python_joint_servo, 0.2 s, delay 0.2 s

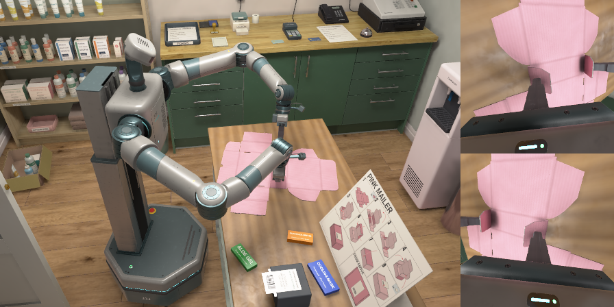R joints 83 36 -79 93 -83 78 -125, 655 -113 47, 1 37 -93, -1 -93 -37, 0. L joints 99 34 -104 92 111 -63 51, 655 102 48, -1 -37 -93, 0 -93 37, 0. Torso joints 637. Base. Camera 622 -1347 1192, -11 77 -63, 99 13 -1
right.servo_j([1.448, 0.633, -1.384, 1.617, -1.456, 1.367, -2.176])
right.gripper.move(0.000)
left.servo_j([1.724, 0.599, -1.817, 1.600, 1.931, -1.104, 0.895])
left.gripper.move(0.000)
torso.move(0.637)
base.move(0.000, 0.000, 0.000)

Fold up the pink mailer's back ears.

right.servo_j([1.523, 0.433, -1.529, 1.554, -1.589, 1.513, -2.017])
left.servo_j([1.787, 0.364, -1.951, 1.535, 1.827, -1.213, 1.082])
torso.move(0.636)
